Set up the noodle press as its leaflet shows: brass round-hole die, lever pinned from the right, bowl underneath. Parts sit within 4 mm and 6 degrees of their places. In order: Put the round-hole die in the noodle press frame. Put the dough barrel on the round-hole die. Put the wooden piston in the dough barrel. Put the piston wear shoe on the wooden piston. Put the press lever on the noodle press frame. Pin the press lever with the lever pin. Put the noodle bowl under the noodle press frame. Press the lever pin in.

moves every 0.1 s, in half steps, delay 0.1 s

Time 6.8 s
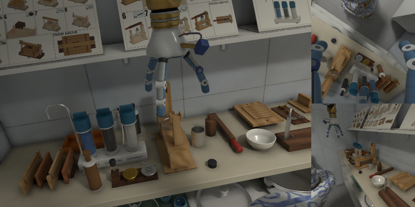C525 R504552369500600499402500478142t500418647i571541647m429541647e570488322

hold
R494512506t500506500i495497500m505497500
R484528514500498500500t500512500i490494500m510494500
R476544523500496500500t500511500i490494500m510494500
R472554529500496500500t500509499i491495499m509495499
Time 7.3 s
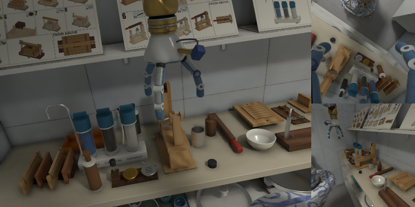C525 R502556371500600499403500477130t500427647i563536647m437536647e568488323

R471558533500494500500t500506500i491495500m509495500
R469558534501492502500t500505500i490495500m510495500
R469556534501490502500t500506500i490494500m510494500
R469556532501490502500t500507500i490494500m510494500
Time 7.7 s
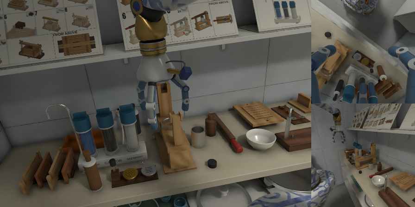C525 R496568378501600499404500472107t500435647i552530647m448530647e560490328

R469558532503490501500t500508500i490494500m510494500
R469558532503490501500t500508500i490494500m510494500
R469558532503490501500t500508500i491495500m509495500
R469558534503490501500t500508500i496497500m504497500
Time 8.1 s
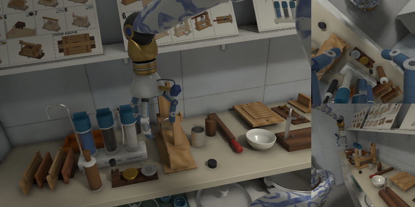C525 R490579384501600499406500466085t500444647i541524647m459524647e550494335

R470558531503490501500t500508500i496498500m504498500
R470558531503490501500t500510500i498499500m502499500
R470556531503490501500t500504500i492496499m508496499
R469556532501492502500t500513497i481489494m519489494
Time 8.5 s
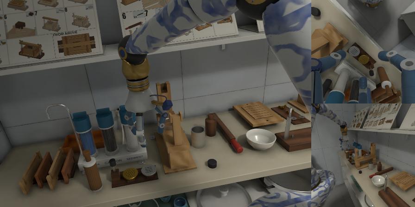C525 R482593391500600500409500458068t500456647i535521647m465521647e542500342

R469558532500492500500t500501500i499500500m501500500
R469558534502490499500t500501500i506504501m494504501
R469558534503490501500t500497501
R470558531501490502500e463544527
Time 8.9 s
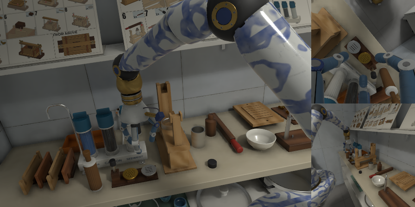C525 R476606398501600500412501452060t500460646i531519646m468519646e533509349

R467558528501492502500m498501500
R466560524501492502500i501500500
R467560520501494502500
R465560514501494502500
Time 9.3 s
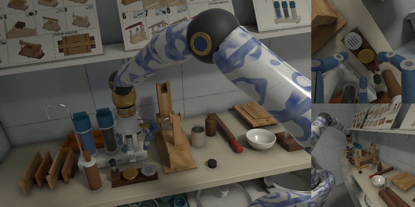C525 R469619404501600500415500447064t500460646i534520646m466520646e525519355

R465556508
R472548503
R483530499
R493512498
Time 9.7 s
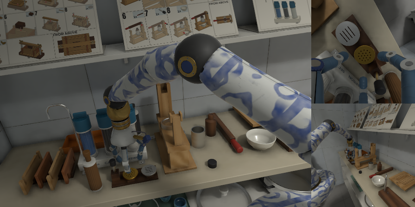C525 R463629406500600499416500445064t500460646i535520646m465520646e519530360

hold
hold
hold
R500502500
R502514499
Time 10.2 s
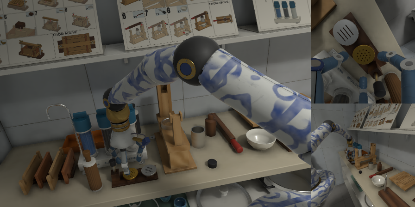C525 R462630406500600500416500446064t500460646i535520646m465520646e519531360

R501528497499498498500
R501534497
R499532498
R502530499
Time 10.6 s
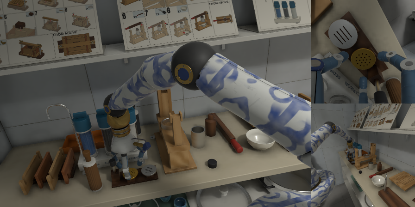C525 R462636405501600499417500445064t500460646i535520646m465520646e518533360

R500524500
R500514500
R500506500
hold
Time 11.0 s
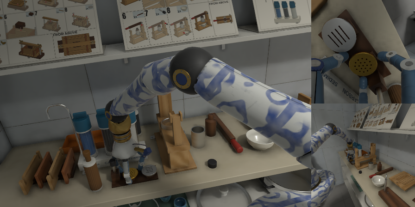C525 R462641405501600499417500445064t500460646i535520646m465520646e516536361

Rt500502500i498499500m502498500
Rt500505500i496498500m504497500
hold
Rt500504500i496498500m504498500
Rt500500501i500499500m501500500
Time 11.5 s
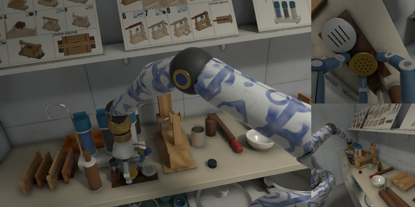C525 R462641405501600500417500445057t500464646i532519646m468518646e516536361

Rt500503499i495497499m504498499
Rt500506499i492495498m508495498
Rt500506498
Rt500506499i491495498m508495498
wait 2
R500478500
R503456501
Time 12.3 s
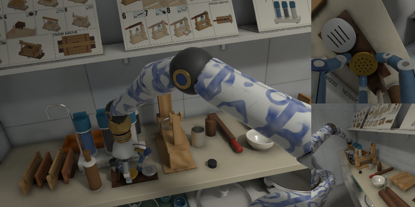C525 R462641405501600499417500445052t500466646i530517646m471517646e516536361

R514434504504502501500
R525422511509504501500
R537412517511504501500
R546406522513504500500e536434469
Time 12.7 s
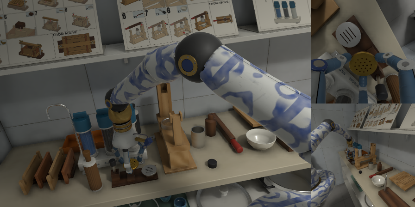C525 R465628406500600503416501446052t500466647i530517646m471517646e520527359

R551406525513506500500
R553410526513508502500
R558416533513510502500
R558424539511512501500
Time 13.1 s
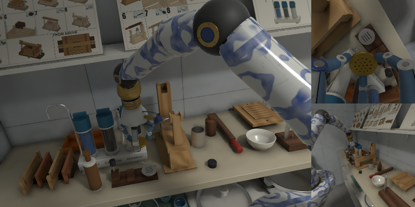C525 R475609412499599513414505450052t500466647i530517646m471517646e529513352

R560442551508516499500
R561464566505522502500
R559492579499528504500
R557516586496532506500
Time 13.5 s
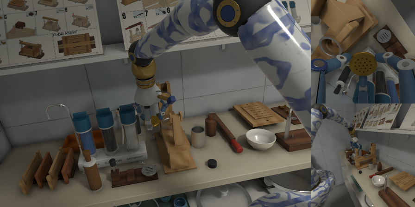C525 R487597423499598519408507461052t500466647i530517646m471517646e537507352

R552534584494530508500
R549538574496524508500
R538536555499514504500
R522530535501508502500
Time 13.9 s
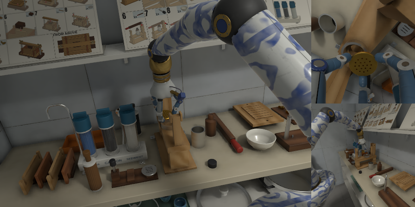C525 R499602440498599515402501481052t500466647i530517646m471517646e539514363

R510518516
hold
hold
hold
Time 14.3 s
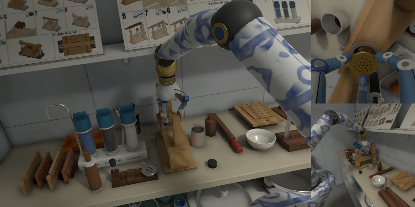C525 R502607445498599515401500484052t500466647i530517646m471517646e539517367

R498504501
R498510501497500499500i493495498m508497498
R498514501
R500512500
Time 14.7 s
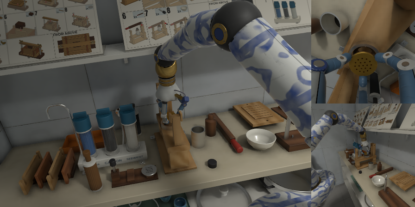C525 R501608445498599515401501484052t500466647i530517646m471517646e539518367

R500506500
hold
hold
hold
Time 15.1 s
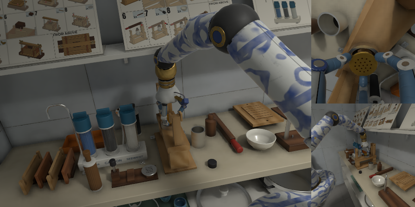C525 R501610445498599514401501484052t500466647i530517646m471517646e538519368

Rt500503499i496498499m503498499
Rt500501500i499500500m501500500
Rt500499500i501500500m499501500
Rt500498500i501501500m499501500
Rt500497500i502501500m498501500
Rt500495500i504503500m495502500
Rt500495500m495502500
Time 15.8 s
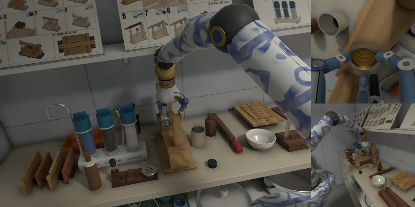C525 R501610445498599514401501484056t500464647i532518647m470518646e538519368

Rt500497500
hold
hold
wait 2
R500480500
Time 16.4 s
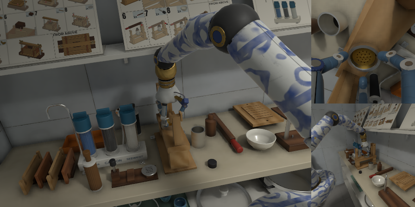C525 R501610445498599514401501484065t500459647i535520647m465520646e538519368

R502462499
R512460498504498499500e504480482
R528472497507498496500t500497500i502502500m497501500
R554490496513498494500t500494500i506503500m494503500
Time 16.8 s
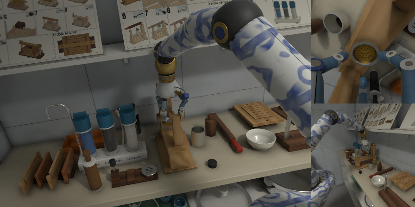C525 R502605445498599515401501484065t500459647i535520647m465520646e539516366

R578508499516496490500
R584526505515492489500i504502500
R578542512511490488500
R570560512507492489500
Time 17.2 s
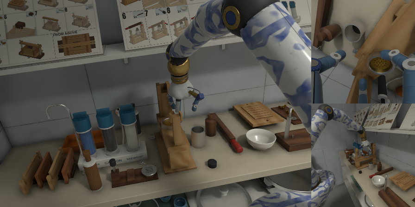C525 R514604445503597524402507482076t500454647i540523647m460523646e543510361

R558568508506494492500
R536562500
R516546499
R506524498
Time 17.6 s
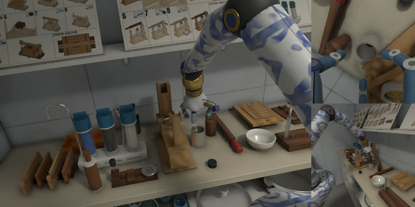C525 R528618447508595529404515477077t500454647i541523647m459523646e544512364

R502508499
hold
hold
R498514501499498498500t500501500i499500500m501500500
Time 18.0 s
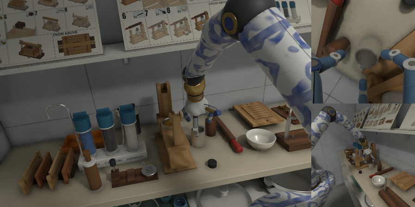C525 R529621446508595530404515477077t500454647i541523647m459523646e544513365

R498528501t500506499i493496499m507496499
R499534503t500502500i498499500m502499500
R500530500t500504500i495497500m505497500
R500526500t500500501i501500500m500500501
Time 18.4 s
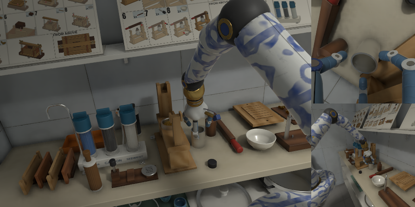C525 R529627447508595529404516476070t500457646i537521646m463521646e542515367

R500526500
R500516500t500499500i501501500
hold
hold
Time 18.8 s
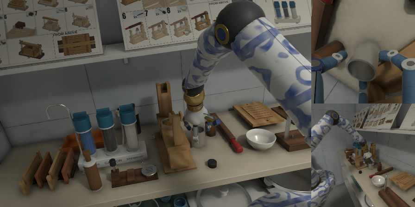C525 R529631447508595529404516476069t500457647i537521646m463521647e541518369

Rt500503500i498499500m503499500
Rt500505500i493496500m505497500
Rt500505500i496497500
Rt500505500i496497500m505497500
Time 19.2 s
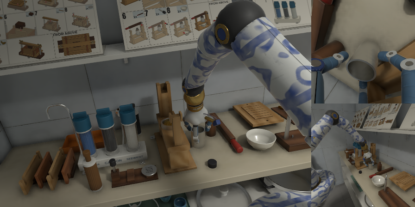C525 R529631447508595529404516476062t500460647i534520647m466520647e541518369

Rt500505500i496498500m504497500
Rt500503499i496498499m504498499
Rt500507498i490494497m509495497
Rt500513496i482490494m517490494
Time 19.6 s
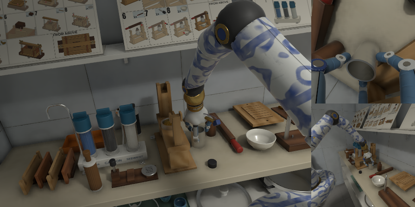C525 R529631447508595529404516476055t500464647i531518647m470517647e541518369

Rt500516495i479488492m520489492
hold
hold
R500480500
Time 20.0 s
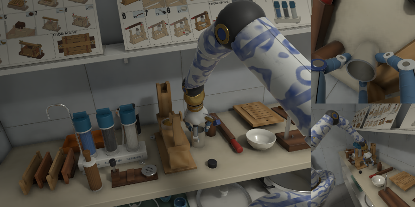C525 R529631447508595529404516476052t500466646i530517646m472516646e541518369

R500460500
R498436501e506474475
R494420500
R485410499497502499500
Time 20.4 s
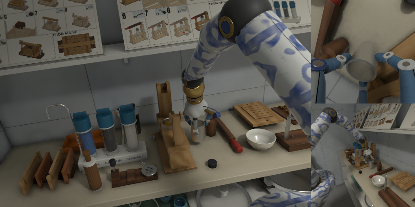C525 R528621447508595529404516476052t500466646i530517646m472516646e542514366

R480406498496502499500
R468408498494502500500
R459414497494502500500
R447434495494500502500
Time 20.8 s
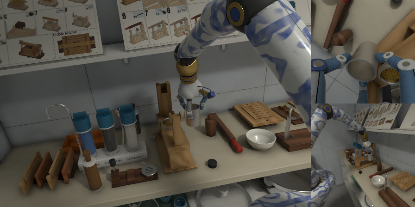C525 R523602446509596526404515477052t500466646i530517646m472516646e545509361

R437458494494500502500
R426480494492500503500
R422494495493498504500
R438506498
